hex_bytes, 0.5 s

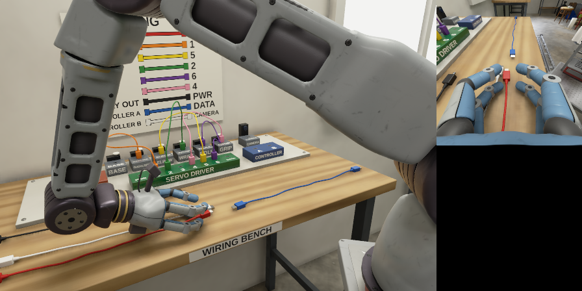R -63 346 557, 78 39 50, 54 0 -84, 23, tips 18 -20 147, 18 19 147, -18 19 147, -18 -19 146. Camera 376, -1 34 94, 100 4 0

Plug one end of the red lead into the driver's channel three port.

8427A68B7800800800D1E800800800800800800800800800800800800
